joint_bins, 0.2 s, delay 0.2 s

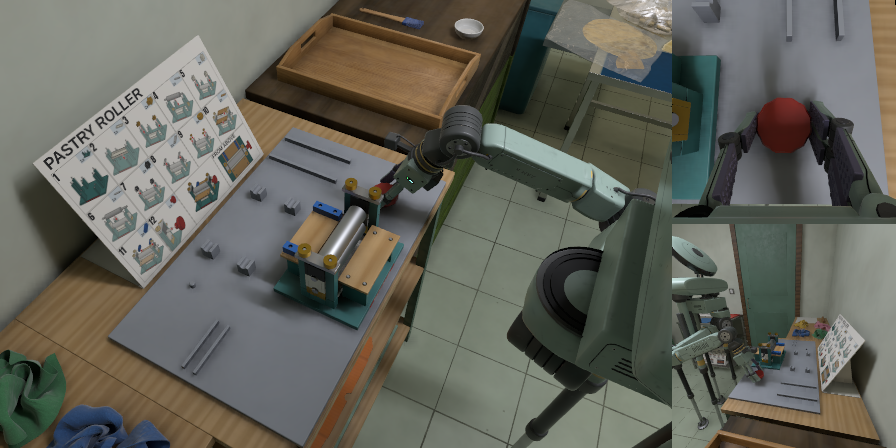R joints 109 75 -75 130 -101 82 17, 595 -269 48, 50 1 -87, -1 -100 -2, 56. Torso joints 619. Camera 345 428 845, 29 -56 -77, -88 -47 0

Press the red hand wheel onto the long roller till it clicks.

121 129 135 106 158 138 154 97 128
